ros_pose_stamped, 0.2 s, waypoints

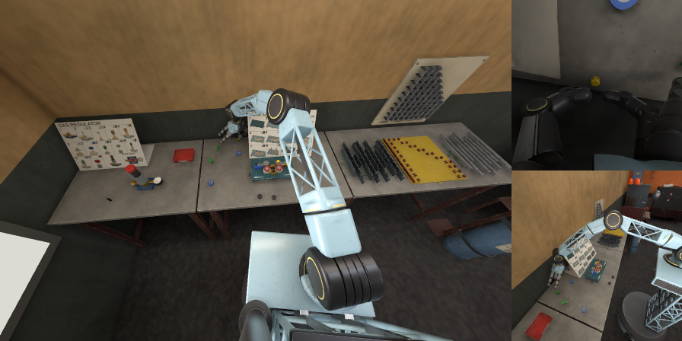R 893 399 892, 22 5 -97, -30 95 -2, 16, tips 0 -21 158, 30 124 157, 0 19 160, -30 125 157. Base. Camera 11 209 1770, 56 4 -83, 7 -100 0
pose: {position: {x: 0.8933, y: 0.3991, z: 0.8919}, orientation: {x: -0.153, y: 0.982, z: 0.006, w: 0.113}}
gripper: {position: 0.0164}
thumb: {thumb_x: 0.0000, thumb_y: -0.0209, thumb_z: 0.1583}
index: {index_x: 0.0303, index_y: 0.1245, index_z: 0.1571}
middle: {middle_x: 0.0000, middle_y: 0.0188, middle_z: 0.1603}
ring: {ring_x: -0.0303, ring_y: 0.1247, ring_z: 0.1568}
base: {forward: 0.0000, left: 0.0000, turn_left: 0.000}

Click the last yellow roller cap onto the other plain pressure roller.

pose: {position: {x: 0.8945, y: 0.3974, z: 0.8797}, orientation: {x: -0.153, y: 0.982, z: 0.006, w: 0.113}}
gripper: {position: 0.0167}
thumb: {thumb_x: 0.0000, thumb_y: -0.0215, thumb_z: 0.1585}
index: {index_x: 0.0303, index_y: 0.1247, index_z: 0.1576}
middle: {middle_x: 0.0000, middle_y: 0.0189, middle_z: 0.1602}
ring: {ring_x: -0.0303, ring_y: 0.1248, ring_z: 0.1567}
